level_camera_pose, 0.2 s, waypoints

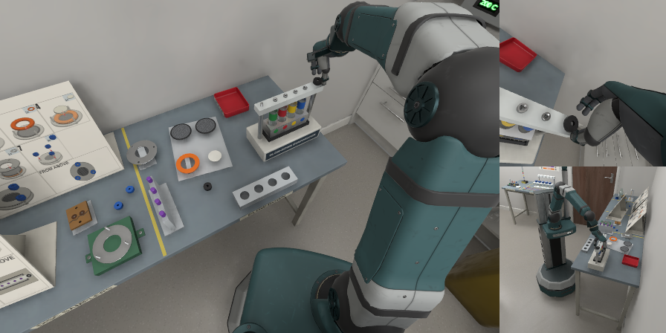R 215 454 614, 13 99 1, -13 1 99, 37, tips 9 19 124, 24 71 125, 6 71 125. Base. Camera 1463, 0 85 53, 100 0 0
R554614404513599501487501599037t500500500i500500500m500500500 B500500500

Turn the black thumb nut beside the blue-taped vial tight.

R547614399513599502482500598034t509505501i500501500m500501500 B500500501
